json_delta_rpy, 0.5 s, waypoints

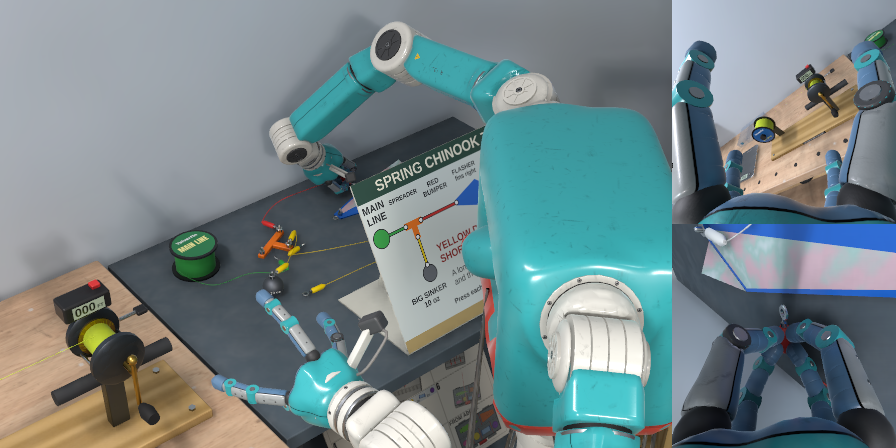R 350 -672 22, -44 -52 -73, 88 -10 -46, 8, tips 0 -9 122, 11 0 123, 0 12 122, -10 0 122. L 394 322 431, 66 -75 -7, -74 -67 5, 126, tips 0 73 123, 73 0 123, 0 -73 123, -73 0 123. Base. Camera 278 1261 1258, 4 -82 -57, -100 -3 -3

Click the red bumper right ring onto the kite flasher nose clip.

{"right": {"position": {"x": -1.1, "y": 0.3, "z": -3.8}, "rotation": {"roll": -0.9, "pitch": 3.4, "yaw": 0.9}, "grip": 0.00, "thumb": {"thumb_x": 0.0, "thumb_y": 9.0, "thumb_z": -5.1}, "index": {"index_x": -16.0, "index_y": 0.0, "index_z": -9.0}, "middle": {"middle_x": -1.0, "middle_y": -17.0, "middle_z": -10.0}, "ring": {"ring_x": 17.0, "ring_y": 0.0, "ring_z": -11.0}}, "left": {"position": {"x": -1.0, "y": 0.1, "z": 0.6}, "rotation": {"roll": 0.0, "pitch": -0.2, "yaw": 0.0}}, "base": {"forward": -0.1, "left": 0.0, "turn_left": 0.0}}
